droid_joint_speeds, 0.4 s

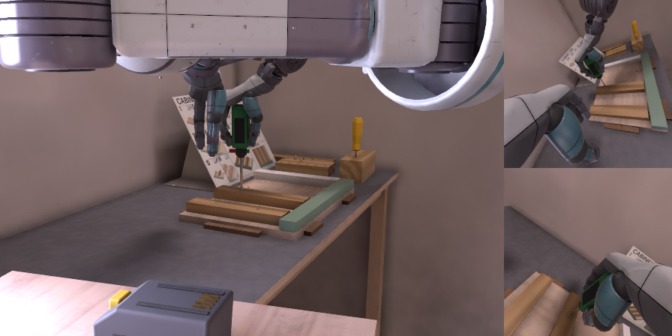R joints 129 25 -115 107 61 -49 68, 712 87 1029, 3 -1 -100, 87 49 2, 36, tips 12 27 152, 30 80 154, 7 87 154. L joints 113 83 -91 138 68 -58 37, 530 278 1064, 0 0 -100, -91 40 0, 60, tips 21 -18 154, 29 -98 155, 6 -98 154. Torso joints 484. Base. Camera -450 855 1259, 80 -56 -21, -57 -82 0

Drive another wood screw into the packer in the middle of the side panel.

[-0.01, 0.00, 0.00, 0.00, -0.01, 0.00, 0.00, 0.83, 0.000, 0.000, 0.000, 0.000, 0.000, 0.000, 0.000, 0.000, 0.000, 0.00, 0.00, 0.00, 0.00, 0.00, 0.00, 0.00, 0.50, 0.000, 0.000, 0.000, 0.000, 0.000, 0.000, 0.000, 0.000, 0.000, 0.000, 0.000, 0.000, 0.000]
